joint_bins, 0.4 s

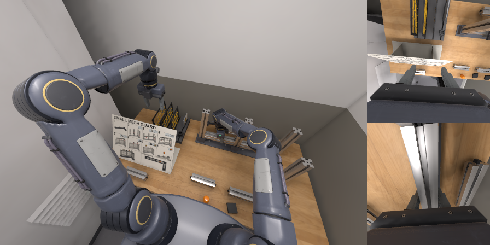R joints -6 85 25 44 -63 75 -49, 627 -73 71, 0 -27 -96, 100 -1 0, 40. L joints 10 18 10 82 -23 81 4, 474 312 401, 0 0 -100, 1 -100 0, 65. Torso joints 578. Base. Camera 47 25 839, 63 20 -75, 31 -95 0

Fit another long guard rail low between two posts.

128 128 128 129 128 128 128 145 128 128 128 128 128 128 128 150 128 128 128 128
